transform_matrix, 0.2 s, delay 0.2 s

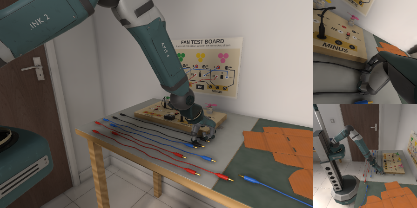R 542 -371 -5, 10 9 -99, 65 -76 0, 10, tips 18 29 106, 18 65 107, 6 44 74. Base. Camera -124 -415 364, 90 30 -31, 31 -95 -3
matrix: 0.754 0.649 0.100 0.542 0.644 -0.761 0.085 -0.371 0.131 0.000 -0.991 -0.005; gripper: 0.010; thumb: 0.018 0.029 0.106; index: 0.018 0.065 0.107; middle: 0.006 0.044 0.074
base: 0.000 0.000 0.000

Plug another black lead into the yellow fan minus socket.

matrix: 0.755 0.648 0.099 0.542 0.643 -0.761 0.083 -0.371 0.129 0.001 -0.992 -0.005; gripper: 0.002; thumb: 0.018 0.034 0.106; index: 0.019 0.057 0.108; middle: 0.006 0.043 0.074
